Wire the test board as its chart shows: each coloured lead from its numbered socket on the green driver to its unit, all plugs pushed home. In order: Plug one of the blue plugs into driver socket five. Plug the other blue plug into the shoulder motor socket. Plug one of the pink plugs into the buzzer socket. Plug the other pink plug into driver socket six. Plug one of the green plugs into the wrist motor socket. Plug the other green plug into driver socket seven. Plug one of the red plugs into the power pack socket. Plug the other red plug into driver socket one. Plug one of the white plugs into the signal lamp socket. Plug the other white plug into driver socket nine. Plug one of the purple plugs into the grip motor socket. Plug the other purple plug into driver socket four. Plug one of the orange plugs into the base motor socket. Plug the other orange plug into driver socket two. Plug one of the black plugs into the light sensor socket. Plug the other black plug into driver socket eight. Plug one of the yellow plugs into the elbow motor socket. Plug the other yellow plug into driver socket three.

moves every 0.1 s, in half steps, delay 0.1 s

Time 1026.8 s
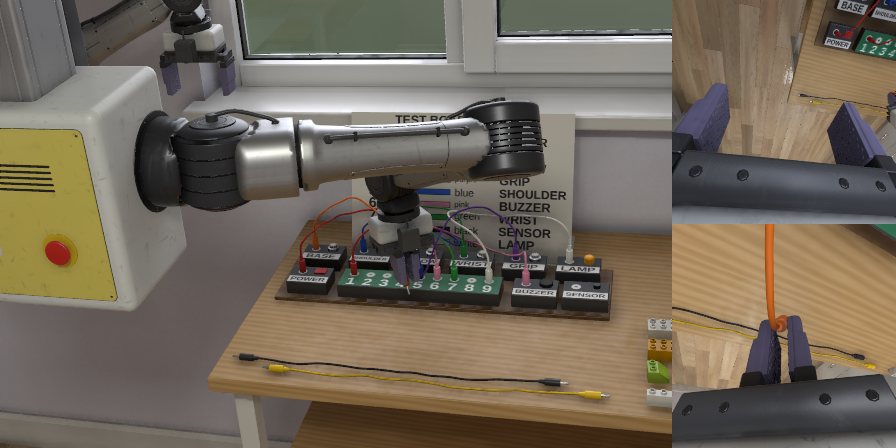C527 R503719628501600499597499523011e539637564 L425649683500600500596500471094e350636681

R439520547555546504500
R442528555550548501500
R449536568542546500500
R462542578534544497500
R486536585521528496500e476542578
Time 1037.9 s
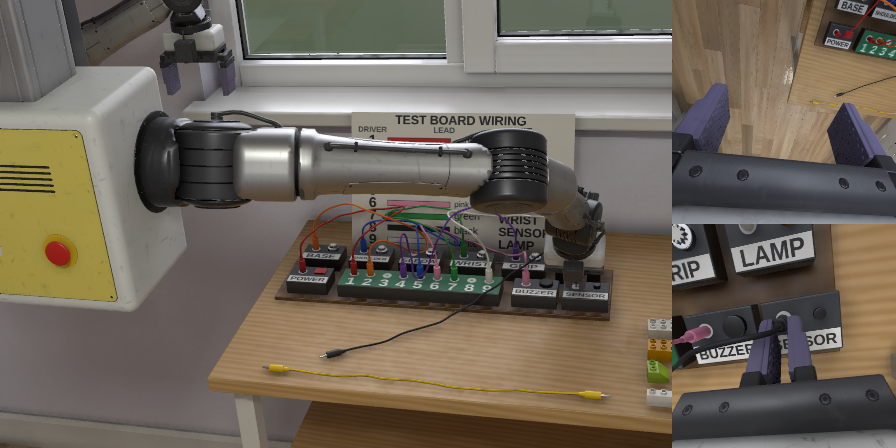C527 R579732635513588546596500472011e538643558 L425649683500600500596500471094e351636681

hold
R499508499497500500500
R499514499496500501500
R497518497493500501500
R497518494492500503500
R497520494
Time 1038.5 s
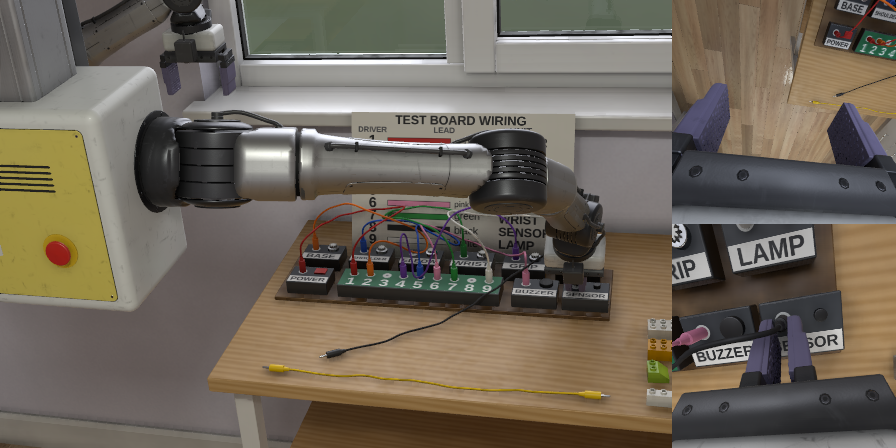C527 R579733635513589544596500472011e538644559 L425649684500600500596500471094e350636681

R496520493
R496516493
hold
hold
R497508497494500500515
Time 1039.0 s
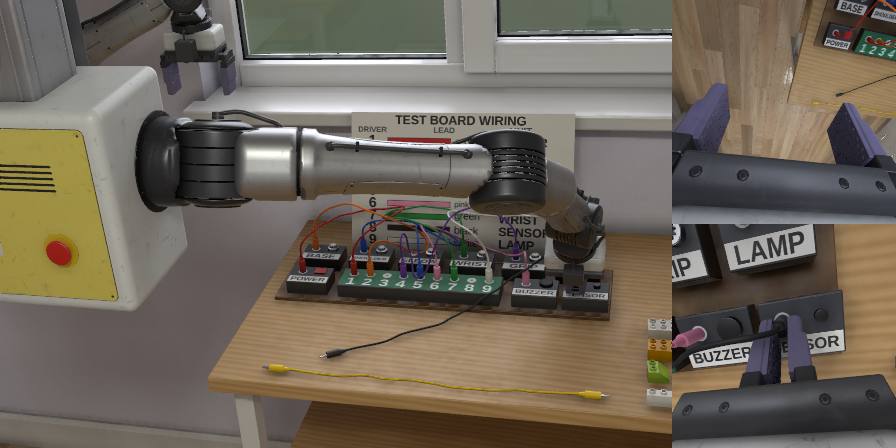C527 R579734635512589543596500472011e538644560 L425649684500600500596500471094e350637681

R500502500494500500508
hold
R500500500
hold
hold
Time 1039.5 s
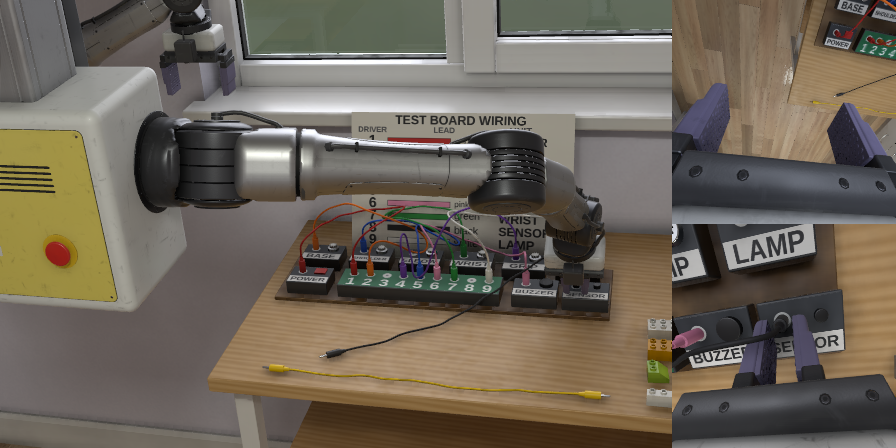C527 R579734635512590541596500472019e538644560 L425649683500600500596500471094e351637681

R500494497
R497484492
R487464479
R473446468497502503500
R443442458482512510500
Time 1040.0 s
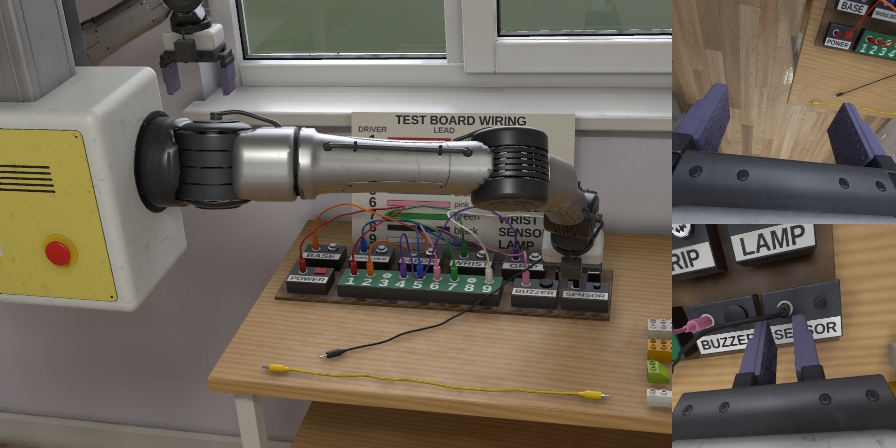C527 R576727631512591540596500471019e539639553 L425649683500600500596500471094e350636681

R415450458463524514500
R398464469453532519500
R392476478449536526500
R387486484449536531500e504494544
R385492485449538534500
